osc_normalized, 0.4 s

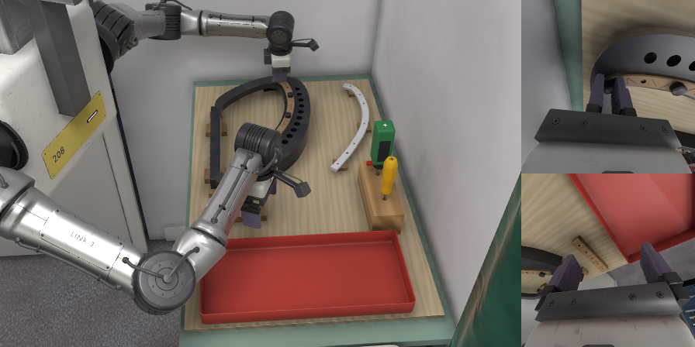R 440 88 167, 0 0 -100, 0 -100 0, 94. L 297 682 86, -5 13 -99, 37 -92 -14, 16. Base. Camera 738 -718 1084, -25 68 -69, 95 33 -2

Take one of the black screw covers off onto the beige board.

[0.000, 0.000, 0.000, 0.000, 0.000, 0.000, -1.00, -0.032, -0.040, 0.076, -0.144, -0.059, 0.000, 1.00, 0.000, 0.000, 0.000]
